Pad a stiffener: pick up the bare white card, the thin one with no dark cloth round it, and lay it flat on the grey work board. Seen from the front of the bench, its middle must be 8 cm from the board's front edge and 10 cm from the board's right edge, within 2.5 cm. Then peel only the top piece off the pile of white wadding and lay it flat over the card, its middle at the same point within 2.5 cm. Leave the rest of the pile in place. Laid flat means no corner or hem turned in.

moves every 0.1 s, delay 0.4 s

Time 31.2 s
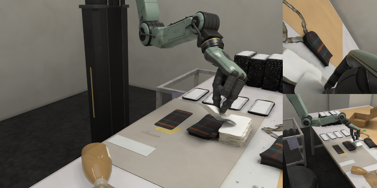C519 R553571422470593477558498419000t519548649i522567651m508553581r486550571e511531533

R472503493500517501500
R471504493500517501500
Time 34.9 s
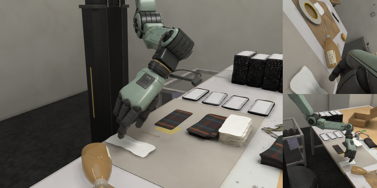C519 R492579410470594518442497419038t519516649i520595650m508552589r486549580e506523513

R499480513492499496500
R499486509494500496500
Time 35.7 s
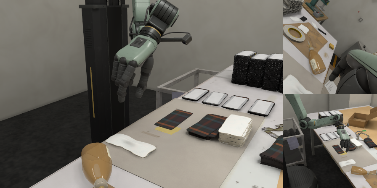C519 R492559420482598494443485419038t519516649i520595650m508552589r486549580e501532532

hold
hold
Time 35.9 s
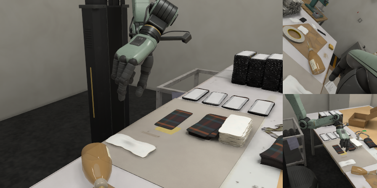C519 R492559420482598494443485419038t519516649i520595650m508552589r486549580e501532532

hold
hold
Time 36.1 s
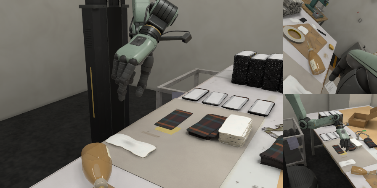C519 R492559420482598494443485419038t519516649i520595650m508552589r486549580e501532532

hold
hold
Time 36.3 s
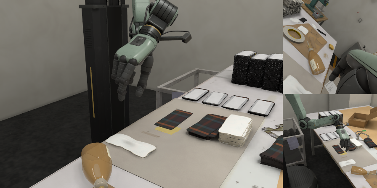C519 R492559420482598494443485419038t519516649i520595650m508552589r486549580e501532532

hold
hold
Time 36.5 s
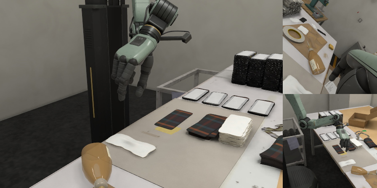C519 R492559420482598494443485419038t519516649i520595650m508552589r486549580e501532532

done
